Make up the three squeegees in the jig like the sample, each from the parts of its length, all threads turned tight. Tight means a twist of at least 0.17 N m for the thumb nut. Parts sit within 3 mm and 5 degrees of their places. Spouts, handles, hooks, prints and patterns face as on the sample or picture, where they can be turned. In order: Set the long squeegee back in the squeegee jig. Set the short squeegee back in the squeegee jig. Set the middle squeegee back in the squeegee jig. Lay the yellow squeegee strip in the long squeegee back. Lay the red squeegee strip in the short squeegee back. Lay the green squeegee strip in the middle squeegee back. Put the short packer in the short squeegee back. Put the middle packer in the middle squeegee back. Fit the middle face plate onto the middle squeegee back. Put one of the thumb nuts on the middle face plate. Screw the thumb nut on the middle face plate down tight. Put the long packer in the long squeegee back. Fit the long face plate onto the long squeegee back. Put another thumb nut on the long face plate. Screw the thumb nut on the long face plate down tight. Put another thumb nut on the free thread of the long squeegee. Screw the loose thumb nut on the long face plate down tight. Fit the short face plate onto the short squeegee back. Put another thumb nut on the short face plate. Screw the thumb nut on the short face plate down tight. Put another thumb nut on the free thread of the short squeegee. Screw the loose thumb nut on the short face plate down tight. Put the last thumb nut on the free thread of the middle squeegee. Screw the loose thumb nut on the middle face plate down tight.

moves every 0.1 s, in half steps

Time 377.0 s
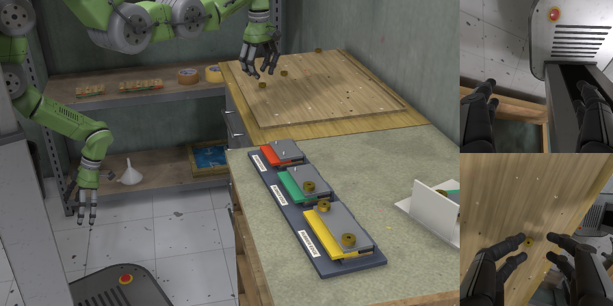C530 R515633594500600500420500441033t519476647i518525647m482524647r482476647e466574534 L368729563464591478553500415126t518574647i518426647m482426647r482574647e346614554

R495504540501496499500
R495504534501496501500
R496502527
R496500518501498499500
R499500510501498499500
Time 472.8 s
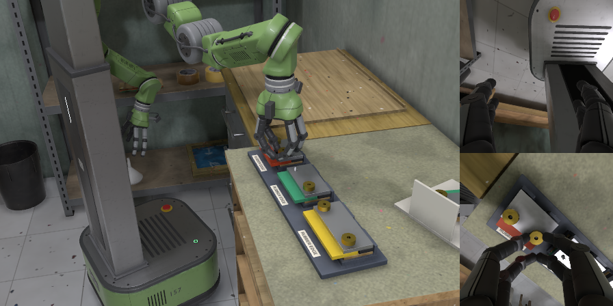C530 R520637481501600500579500438017t518484647i518517647m482506643r482493643e477592542 L393729663464591478553500415126t518574647i518426647m482426647r482574647e370614655

R488498513500614500500
R490498513500594500500
R493498510501570501500
R496500504501538501500
R497498503500514500500
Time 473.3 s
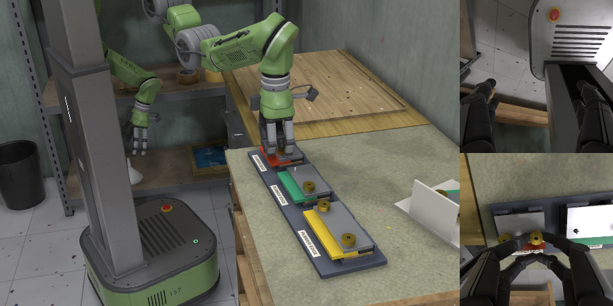C530 R518637483500600501517500401017t518483647i518517647m482506643r482493643e476596544 L393729663464591478553500415126t518574647i518426647m482426647r482574647e370614655

hold
hold
R497498500500498500500t500509497i500488496m500497499r500503499
R497498500500496500500t500503499i500496499m500499500r500501500
R499498499500492500500t500499500i500501500m500501500r500499500
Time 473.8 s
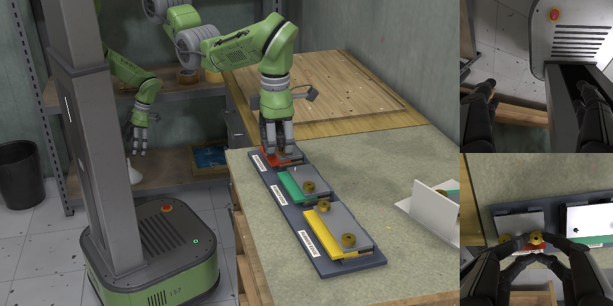C530 R518637483500600500517500402018t518483647i518517647m482506644r482493643e476596544 L393729663464591478553500415126t518574647i518426647m482426647r482574647e370614655

R499498499500484500500t500499500i500501500m500501500r500499500
R498496496500468500500t500498500i500502500m500502500r500498500e501486499 Le500498500
R501494493500448500500t500498500i500502500m500503500r500497500
R505494491499420499500t500496500i500505500m500508501r500493501
R510496490499396499500t500496499i500503499m500510502r500491502
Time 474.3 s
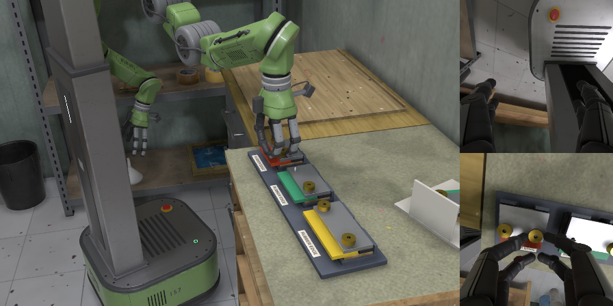C530 R519636482500600500553500415025t518479647i518520647m482510644r482490644e476593543 L393729663464591478553500415126t518574647i518426647m482426647r482574647e370614655

R512498490500384500500t500498499m500510502r500491502
R514498491500382500500t500501500m500507502r500493502
R515498495499382499500t500502500
R516498501499382499500t500501500r500497501
R517498505500382500500i500499500m500502500
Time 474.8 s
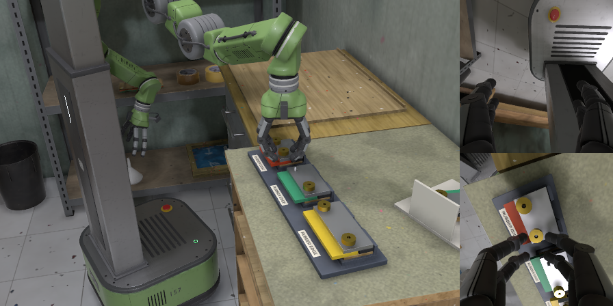C530 R523636479500600500600500503027t518479647i518522646m482520646r482480646e478588541 L393729663464591478553500415126t518574647i518426647m482426647r482574647e370614655

R516498507500382500500
R514498511499382499500m500501500
R512500514499382499500e502482510 Le500500500
R509500517500382500500
R506498517500382500500
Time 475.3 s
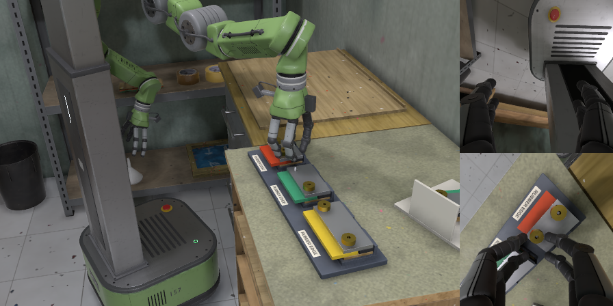C530 R526636482500600500546500589026t518478647i518521646m482521646r482479647e480584542 L393729663464591478553500415126t518574647i518426647m482426647r482574647e370614655

R503500520499382499500
R499500518499386499500
R496502516500406500500
R496502513500430500500
R497500509500462500500
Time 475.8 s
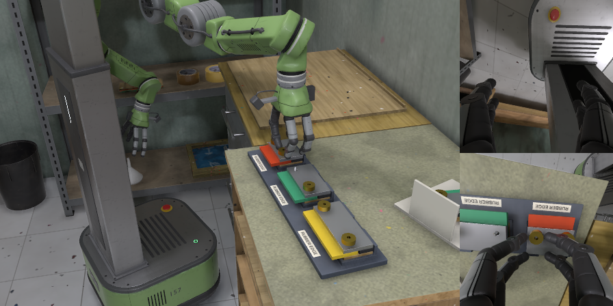C530 R527637486500600500460500592026t518478647i518521646m482521646r482479647e479582546 L393729663464591478553500415126t518574647i518426647m482426647r482574647e370614655

R497500503500486500500
hold
hold
Rt500503500i500498500m500498500r500503500
R499496501t500505500i500496500m500496500r500505500
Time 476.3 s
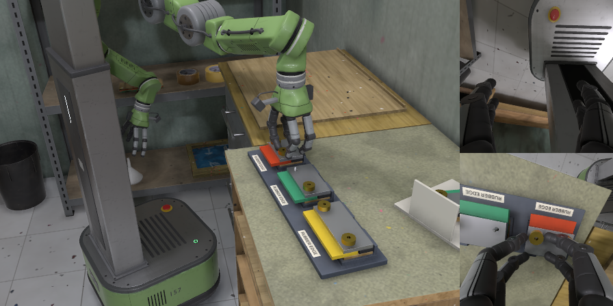C530 R526637486500600500454500589024t518480647i518520646m482521646r482480647e478582546 L393729663464591478553500415126t518574647i518426647m482426647r482574647e370614655

Rt500505500i500496500m500496500
R499498501500502500500t500505500i500495500m500496500r500505500
R500498500500506500500t500500499i500501500m500496500r500505500
R500498500500514500500t500500499m500496500
R500498497500530500500m500496500
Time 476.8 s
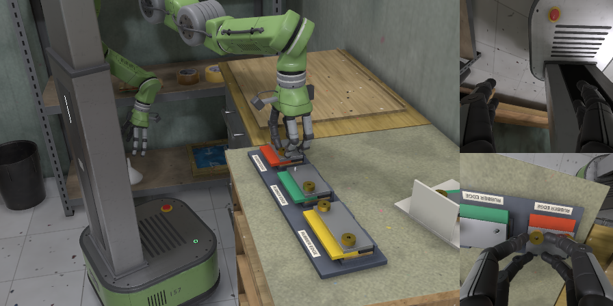C530 R527636486500600500461500592022t518482646i518520647m482515646r482487647e479582546 L393729663464591478553500415126t518574647i518426647m482426647r482574647e370614655

R501498496500546500500t500510497i500486495m500490496r500511495
R501498493500564500500t500519493i500473489m500479490r500522489
R500498489500578500500t500525488i500465482m500471483r500530482
R498498487500584500500i500467483m500477486r500523486
R497498489500584500500
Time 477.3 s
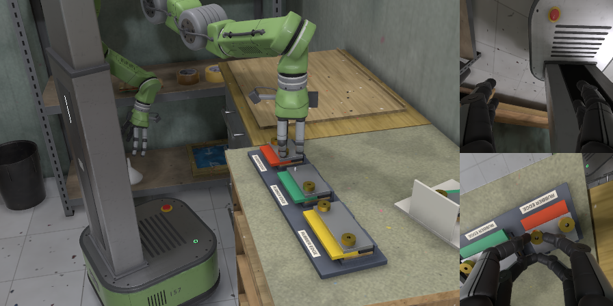C530 R527637483500600500523499597016t518485646i518517646m482506643r482496642e480584543 L393729663464591478553500415126t518574647i518426647m482426647r482574647e370614655

R496498490500584500500
R493498490500582500500i500466483
R494498492500568500500
R494498494500550500500
R497498497499528501500
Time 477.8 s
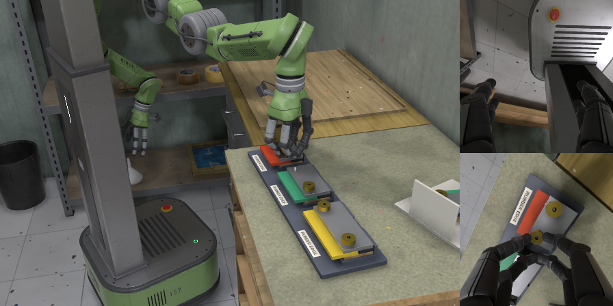C530 R526637481500600501571499571016t518485646i518517646m482506643r482496642e480586541 L393729663464591478553500415126t518574647i518426647m482426647r482574647e370614655

hold
hold
hold
R497498500500516500500
R496498499500532500500e499498499
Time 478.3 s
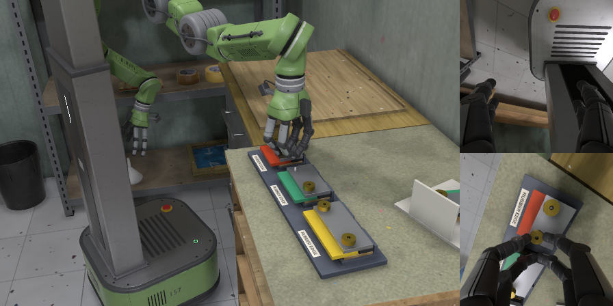C530 R525637481500600500579500561016t517485646i518517646m482506643r482496642e480586541 L393729663464591478553500415126t518574647i518426647m482426647r482574647e370614655

R494498497499540499500
R494498497499540499500
R494498497500534500500
R496498499500524500500
R497498500500514500500
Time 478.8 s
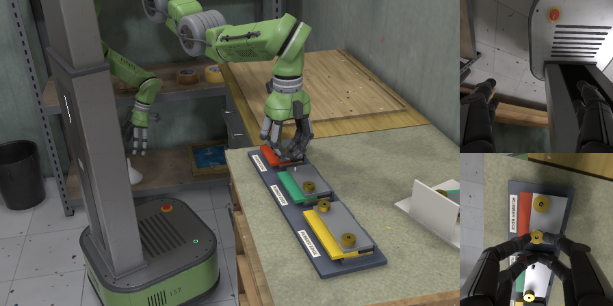C530 R524637480500600500593500537016t517485646i518517646m482506643r482496642e479587541 L393729663464591478553500415126t518574647i518426647m482426647r482574647e371614655

hold
hold
R497498500500516500500t502523489i499466482m500478487
R496498499500530500500
R494498500500532500500i499466482
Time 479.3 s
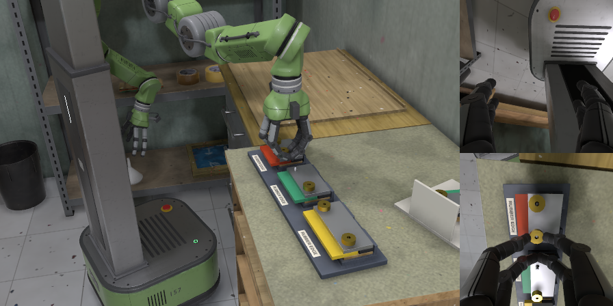C530 R524637480500600500597500524016t518485646i518517646m482506643r482496642e479587541 L393729663464591478553500415126t518574647i518426647m482426647r482574647e371614655

R494498500500524500500t501523489i499466482
R497498500500514500500i498466482
Ri498466482
Ri498466482
Ri498466482
R499498501500504500500i498466482
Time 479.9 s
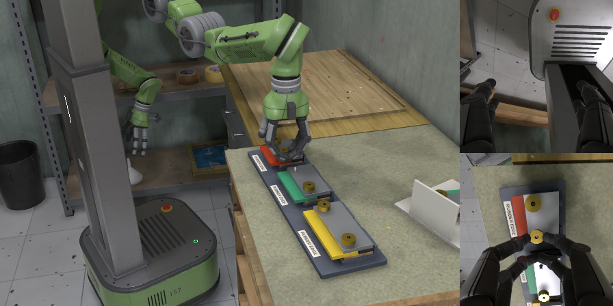C530 R523637480500600500599500517016t517485646i518517646m482506643r482496642e479588541 L393729663464591478553500415126t518574647i518426647m482426647r482574647e371614655

R497498500500514500500i498466482
R496498502500524500500i498466482
R496498502500524500500i498466482
R496500504500518500500i498466482
R497500506500510500500i498467482r500521487
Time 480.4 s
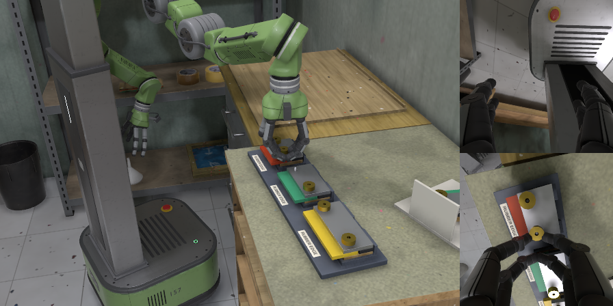C530 R523636479500600500600500501013t518487646i518516646m482506643r482496642e478588541 L393729663464591478553500415126t518574647i518426647m482426647r482574647e371614655

Rt501520490i498468483m500479488
Ri498469483r500520488
Ri498469484m500480489
Rt501515493i498476489m500485492r500515492
Rt500505498i499491497m500494498r500505498
Rt500499500i500501500m500501500r500499500
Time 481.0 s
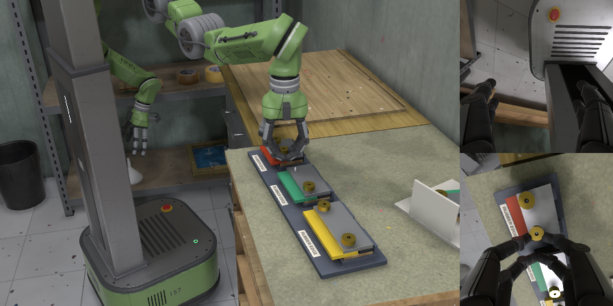C530 R522636479500600500600500500015t518486646i518517646m482507643r482495643e478588541 L393729663464591478553500415126t518574647i518426647m482426647r482574647e371614655

Rt500499500i500501500m500501500r500499500
Rt500499500i500501500m500502500r500499500
Rt500498500i500501500m500502500r500498500
Rt500495500i500504500m500507501r500492501
Rt500492500i500506500m500510502r500487502
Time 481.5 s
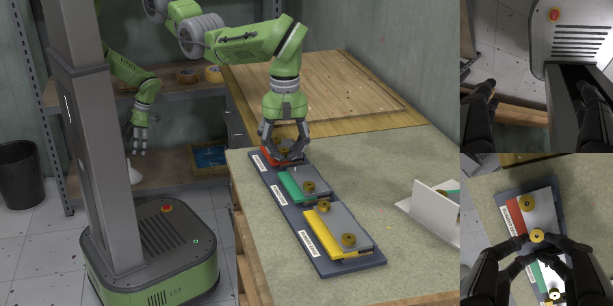C530 R523636479500600500600500500024t518481646i518521647m482512644r482490644e478588541 L393729663464591478553500415126t518574647i518426647m482426647r482574647e371614655

Rm500511502r500487502
Rt500497500i500502500m500508502r500490502
R499498501i500499500m500505501r500494502
R499494501m500503501
R499488501r500498501
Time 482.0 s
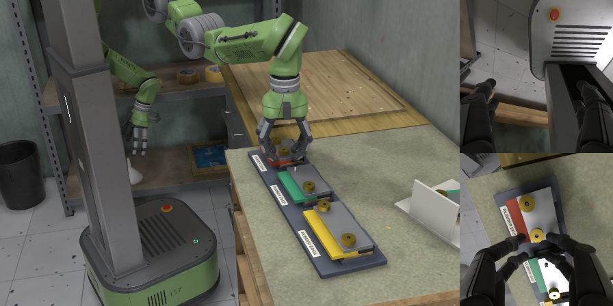C530 R523636479500600500600500500031t518476646i518523647m482522646r482478647e478588541 L393729663464591478553500415126t518574647i518426647m482426647r482574647e371614655

R499480501
R499474501m500501500
R499476501
R499482501
R499490501
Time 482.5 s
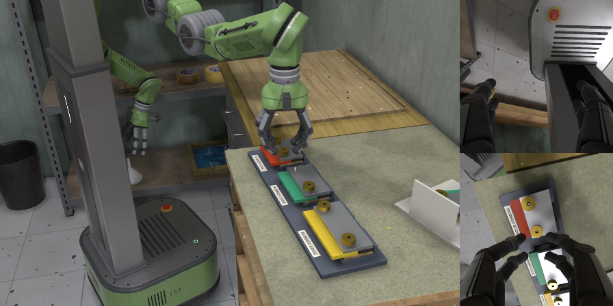C530 R522631479500600500600500500031t518476646i518523647m482523646r482478647e479586541 L393729663464591478553500415126t518574647i518426647m482426647r482574647e371614655

hold
hold
hold
R499494501t501499500i500502500m500502500r500498500
R499488501
R499486501
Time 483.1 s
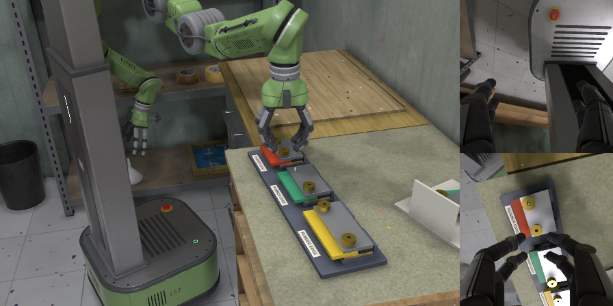C530 R523630479500600500600500500033t519475646i518524647m482524647r482476647e479585540 L393729663464591478553500415126t518574647i518426647m482426647r482574647e371614655

R499490504
R499494504
hold
hold
hold
B498496500
